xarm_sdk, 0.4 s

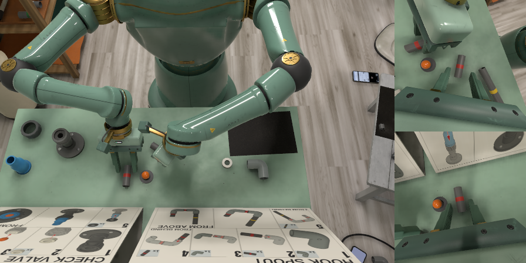R 625 -152 27, 53 0 -85, 1 -100 1, 37. L 576 -43 50, -23 -34 -91, -83 56 0, 44. Base. Camera 893 80 867, -41 -3 -91, -1 100 -3
right.set_servo_cartesian([625.4, -152.1, 27.0, 179.6, -32.0, 1.0])
right.set_gripper_position(288)
left.set_servo_cartesian([576.5, -42.8, 50.3, 179.9, -24.0, -123.8])
left.set_gripper_position(341)
base.move(0.0, 0.0, 0.0)

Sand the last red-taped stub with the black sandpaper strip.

right.set_servo_cartesian([625.7, -152.2, 26.6, 179.6, -32.0, 1.0])
left.set_servo_cartesian([577.1, -47.4, 21.0, 179.7, -24.0, -122.8])
base.move(0.1, 0.1, 0.0)
